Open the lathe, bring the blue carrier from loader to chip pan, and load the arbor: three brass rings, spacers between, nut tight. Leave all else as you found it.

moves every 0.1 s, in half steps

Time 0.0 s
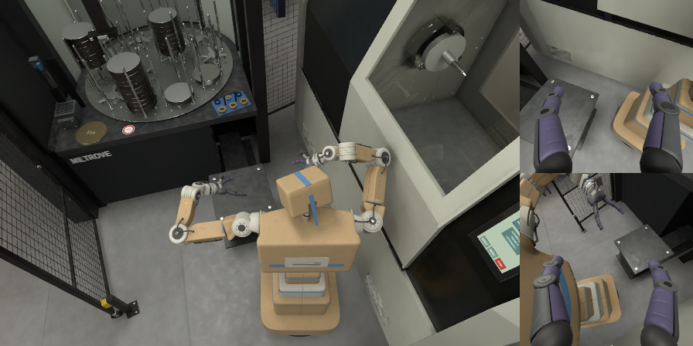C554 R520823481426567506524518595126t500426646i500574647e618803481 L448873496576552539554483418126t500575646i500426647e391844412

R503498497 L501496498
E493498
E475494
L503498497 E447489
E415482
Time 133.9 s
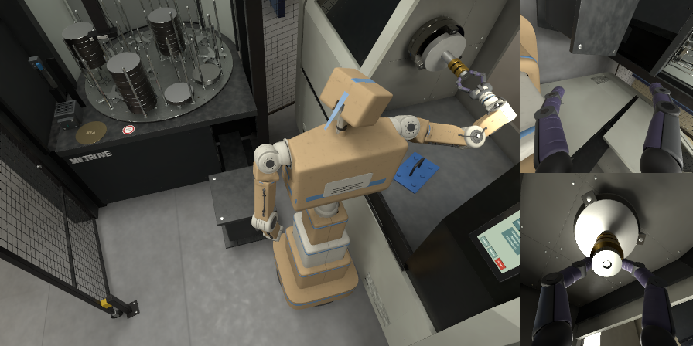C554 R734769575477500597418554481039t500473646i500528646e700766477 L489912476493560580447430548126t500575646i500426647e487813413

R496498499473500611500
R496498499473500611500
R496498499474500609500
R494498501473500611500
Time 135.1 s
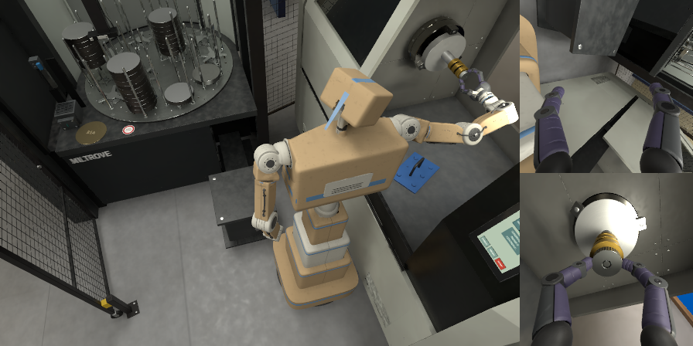C554 R734769575477500597535407508039t500473646i500528646e699766483 L489912476493560580447430548126t500575646i500426647e487813413

R494494501473500611500e502498501
R494494501473500611500e500496503
R496494502475500612500e500496503
R496496502473500614500e499496502
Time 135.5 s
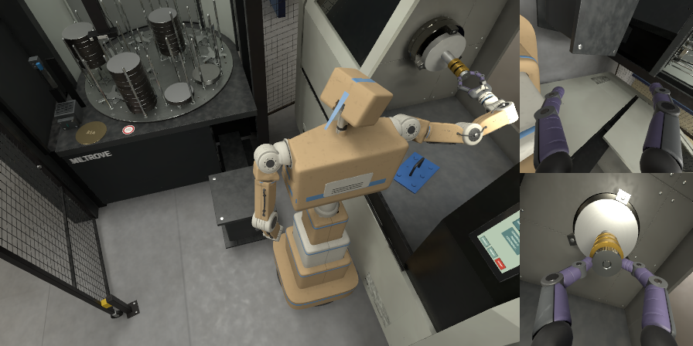C554 R733769575477500597591464521039t500473646i500528646e699766483 L489912476493560580447430548126t500575646i500426647e487813414

R496496502476500603500t500523492i500467487
R496496502484500567500t500508498i500488497e499498504
R496496502494500530500t500499500i500501500
R497496500499500504500t500497500i500503500
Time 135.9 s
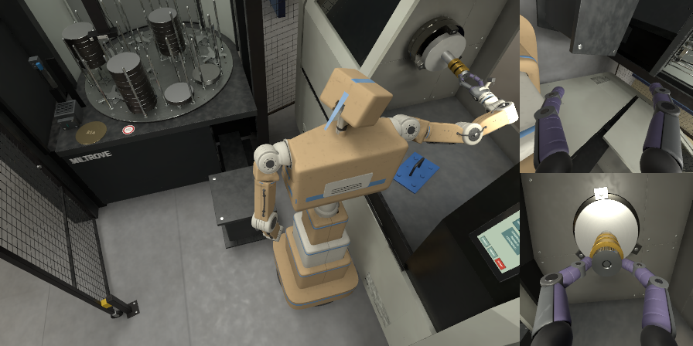C554 R733769575477500597596516522041t500471646i500529646e700766483 L489912476493560580447430548126t500575646i500426647e487813413

R496496502503500490500t500495500i500504500
R496496502510502451500t500494500i500505500
R496498499521502412500
R497498498526500391500t500498500i500502500
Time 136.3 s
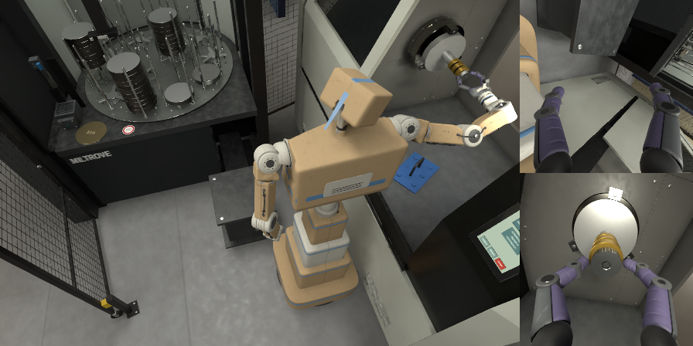C554 R733769576478500598596482522052t500465646i500534646e699767481 L489912476493560580447430548126t500575646i500426647e487813413

R497496498527500389500
R497496498527500389500
R496498499527500389500
R496496499525500388500
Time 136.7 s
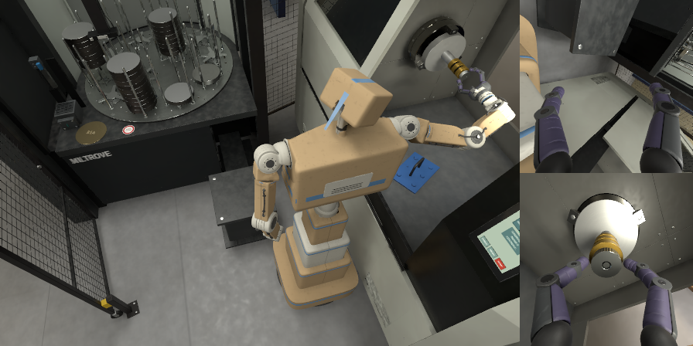C554 R733769576477500597552415512053t500465646i500534646e700767476 L489912476493560580447430548126t500575646i500426647e487813413

R498498499527500386500
R498498499527500389500
R496496499528500388500
R496496499527500389500
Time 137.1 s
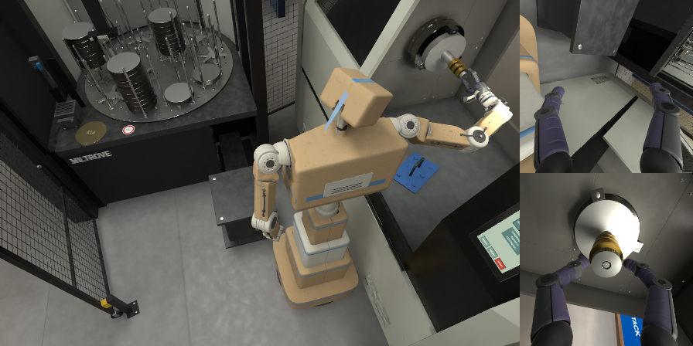C554 R733769576477500597464407491053t500465646i500534646e700764472 L489912476493560580447430548126t500575646i500426647e487813413

R497496498528500388500e500496497
R497498500527502389500e499504504
R497496500526502391500e499504504
R497496500527500386500
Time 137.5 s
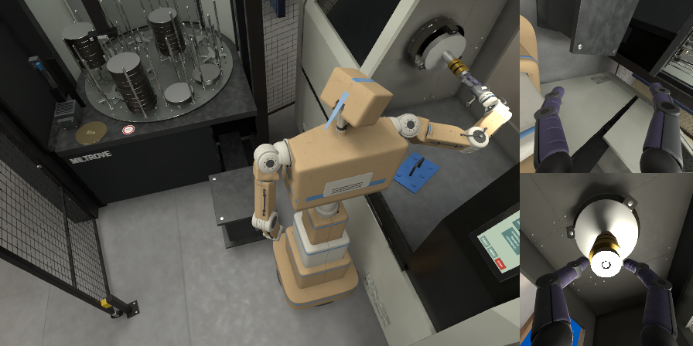C554 R733769575477500597409465479053t500465646i500534646e700764472 L489912476493560580447430548126t500575646i500426647e487813414

R498496499527500386500e500498503
R496498499525500388500
R496496499527500389500e500502503
R496498499527500386500e499504504
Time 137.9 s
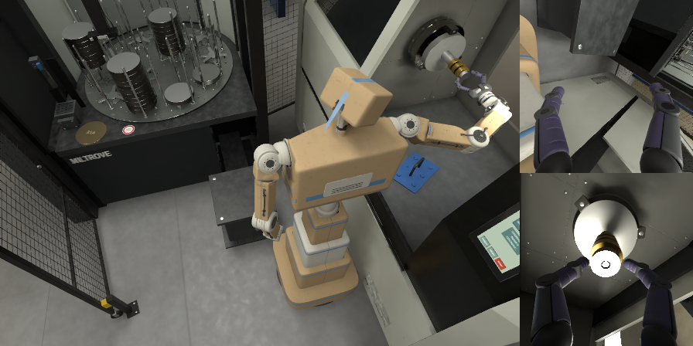C554 R733769575477500597414546480053t500465646i500534646e700764471 L489912476493560580447430548126t500575646i500426647e487813414

R497496500527500389500
R497496500525500388500e499498502
R497496498527500389500e499502504
R497496498528500388500e500504503
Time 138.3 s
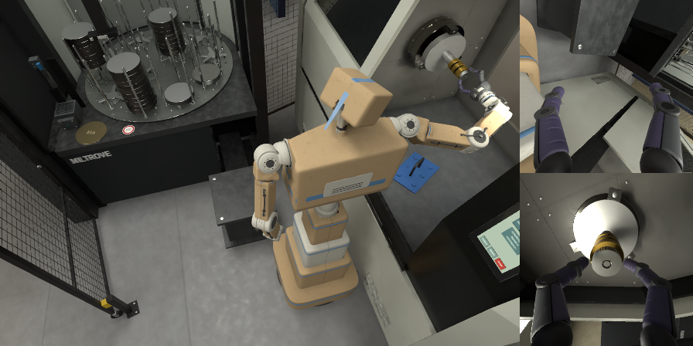C554 R734769575477500597475597494053t500465646i500534646e700764472 L489912476493560580447430548126t500575646i500426647e487813414

R497498500527500386500t500505500i500495500
R497498500528500385500e501494496
R496496499524500397500t500505500
R496496499516500433500t500505500i500496500
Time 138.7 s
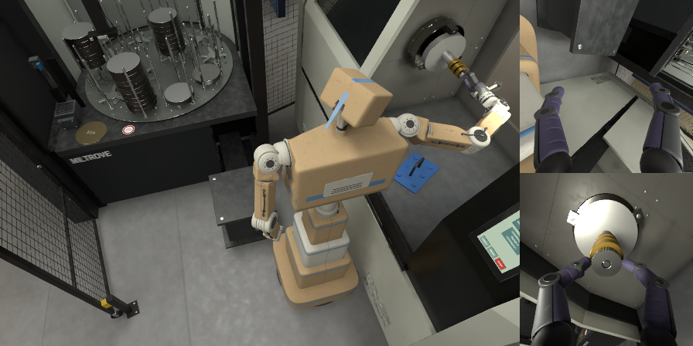C554 R733769575477500597543590510045t500469646i500530646e700763470 L489912476493560580447430548126t500575646i500426647e487813413

Rt500505500i500499500
Rt500512497i500481495
Rt500524491i500463485
R498498499500500507500t500533484i500451473
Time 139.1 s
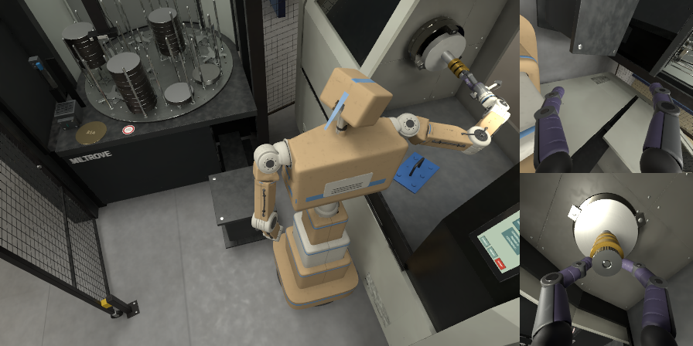C554 R733769575477500597553584512039t500473646i500528646e700762470 L489912476493560580447430548126t500575646i500426647e487813413

R498496499490500545500i500452474
R498496499479502585500t500534484i500451474
R498498499474500606500
R498498499475500612500
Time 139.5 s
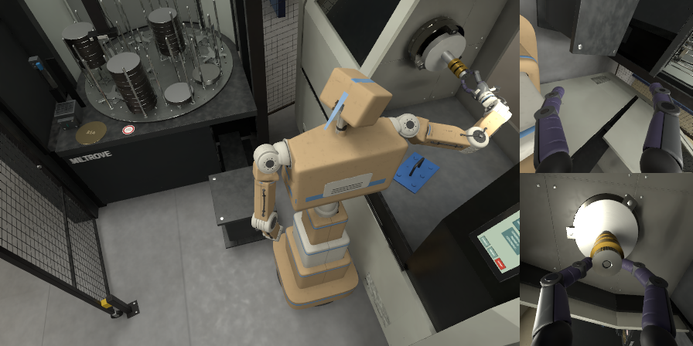C554 R733769576477500597495600499038t500473645i500528646e700764471 L489912476493560580447430548126t500575646i500426647e487813413

R498498499473500614500e499512526
R498498499472500612500
R498498499472500612500t500533485i500453475
R497498498472500612500
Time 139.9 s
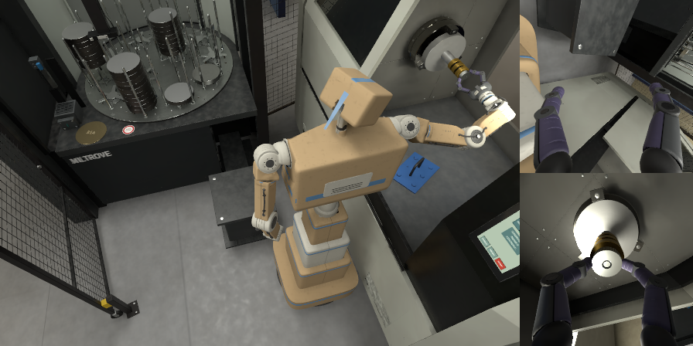C554 R734769576478500597431571484038t500473645i500528646e700766476 L489912476493560580447430548126t500575646i500426647e487813414

R497498498475500612500
R497498498473500614500
R497498498472500612500
R495498497473500611500
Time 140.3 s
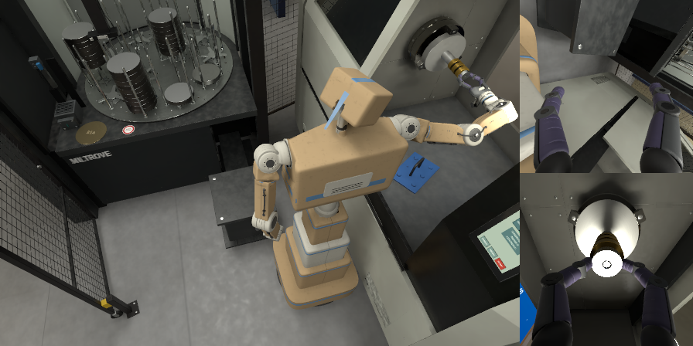C554 R734769576478500597404484478038t500473645i500528646e700766481 L489912476493560580447430548126t500575646i500426647e487813414

R494498498475500612500e502496518
R494498498475500612500e503496510
R495496497474498609500e502492504
R495496497472500612500e503496500
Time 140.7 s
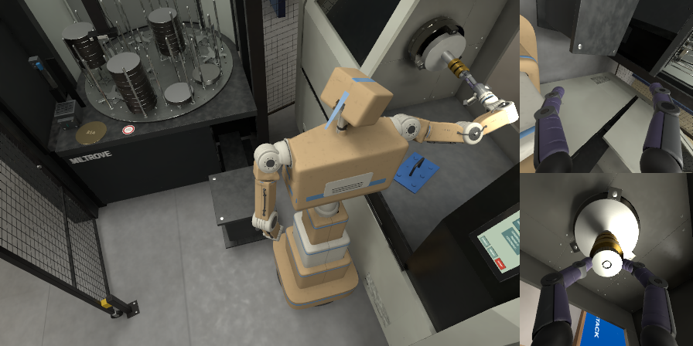C554 R734769576477500597447416487038t500473645i500528646e700766483 L489912476493560580447430548126t500575646i500426647e487813414

R494496498474500609500e501502498
R494496498473500614500e500500500
R495496497474500609500e502496501
R495494497473500611500e500496503
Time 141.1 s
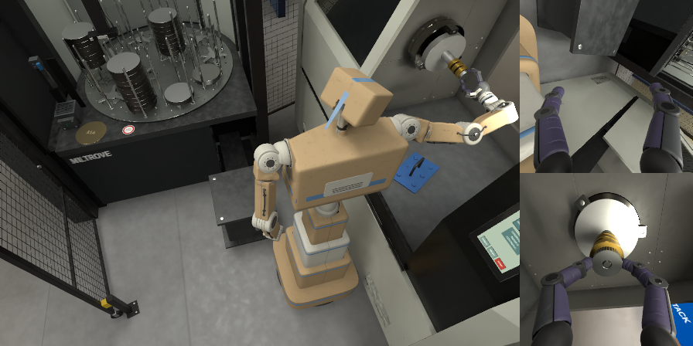C554 R734769576477500597525403506038t500473645i500528646e699766483 L489912476493560580447430548126t500575646i500426647e487813414

R494494498473500611500e500498500
R497494498475500612500e501498498
R497494498476500610500e500498500
R497494498475500612500e500496503
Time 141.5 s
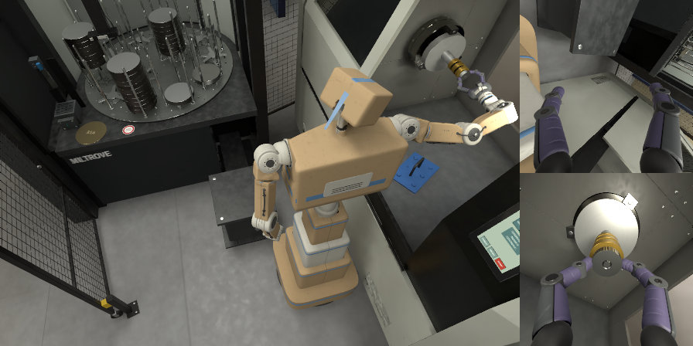C554 R733769576477500597582446519038t500473645i500528646e699766483 L489912476493560580447430548126t500575646i500426647e487813414

R497494498473500611500e500494503
R497494498475500605500t500525490i500462484e500498500
R497494498485500566500t500509498i500486497
R498496499494500530500t500499500i500501500
